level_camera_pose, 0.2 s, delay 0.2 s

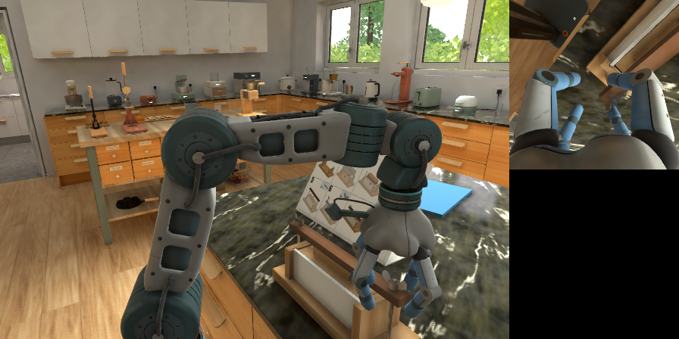R 212 379 474, 0 100 0, 89 0 45, 73, tips 0 -45 157, 44 0 157, 0 47 158, -44 0 157. Base. Camera 553, -1 32 95, 100 3 0
R553595368500600500589500545073t500500500i500500500m500500500r500500500 B500500500

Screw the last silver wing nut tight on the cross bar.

R547595366501600500585499552060m500496500
